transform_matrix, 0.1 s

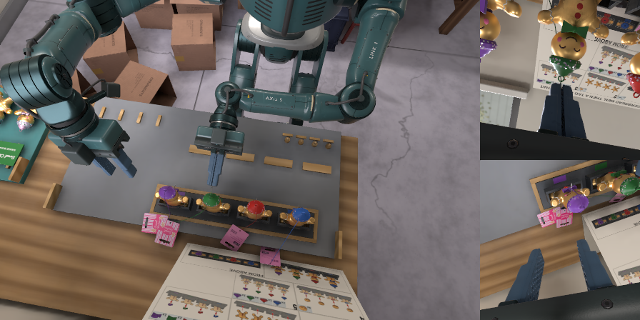R 613 -284 257, 25 21 -95, -1 98 21, 40. L 579 -109 169, 98 1 -17, -1 100 0, 1. Base. Camera 733 -22 746, -35 -6 -94, -17 98 1
right matrix: -0.969 -0.009 0.245 0.613 0.043 0.978 0.206 -0.284 -0.242 0.210 -0.947 0.257; gripper: 0.040
left matrix: -0.173 -0.009 0.985 0.579 -0.004 1.000 0.009 -0.109 -0.985 -0.002 -0.173 0.169; gripper: 0.001
base: 0.000 0.000 0.000

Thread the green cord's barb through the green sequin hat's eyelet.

right matrix: -0.970 -0.008 0.244 0.611 0.044 0.978 0.204 -0.300 -0.240 0.208 -0.948 0.259
left matrix: -0.173 -0.010 0.985 0.579 -0.003 1.000 0.009 -0.109 -0.985 -0.002 -0.173 0.169; gripper: 0.000
